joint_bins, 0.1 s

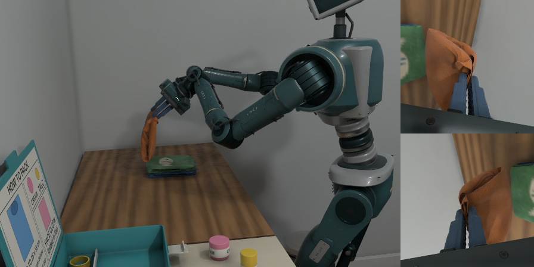R joints 72 3 -53 49 57 -52 -95, 718 38 235, 58 50 -64, -50 -40 -77, 6. L joints 52 1 -36 80 -12 -95 -32, 653 118 234, 70 33 -63, 53 35 77, 5. Torso joints 427. Base. Camera -339 1463 579, 50 -83 -24, -86 -51 -3

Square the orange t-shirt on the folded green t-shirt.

131 122 130 114 131 133 120 12 130 128 128 122 128 132 127 11 128 128 128 128
